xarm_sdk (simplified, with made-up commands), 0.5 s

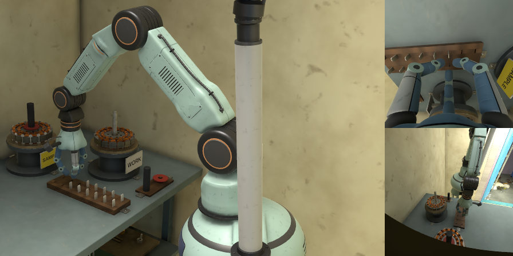R 451 -229 74, -1 -2 -100, 49 -87 1, 19, tips 0 -18 146, 15 9 147, -15 9 147. Base. Camera 6 1157 806, 5 -93 -37, -99 -8 7
arm.set_servo_cartesian([450.6, -228.7, 73.7, 179.6, 1.1, 29.5])
arm.set_gripper_position(114)
arm.move_thumb(0.0, -17.6, 146.3)
arm.move_index(15.1, 8.8, 146.7)
arm.move_middle(-15.1, 8.7, 147.0)
base.move(0.0, 0.0, 0.0)

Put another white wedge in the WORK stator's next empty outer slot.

arm.set_servo_cartesian([450.6, -224.8, 38.3, 180.3, 0.0, 33.2])
arm.set_gripper_position(115)
arm.move_thumb(0.0, -17.7, 146.4)
arm.move_index(15.3, 9.2, 145.8)
arm.move_middle(-15.5, 8.1, 147.6)
